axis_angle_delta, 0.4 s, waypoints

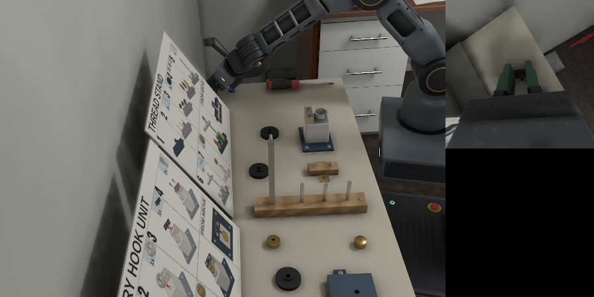R 682 66 36, 70 -9 -70, -14 -99 -2, 22. Base. Camera 289 1244 807, 24 -74 -63, -97 -24 -8

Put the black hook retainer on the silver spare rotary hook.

position: 0.3 -0.1 -0.6; rotation: 0.06 -0.98 -0.20 0.1
base: 0.0 0.0 0.0
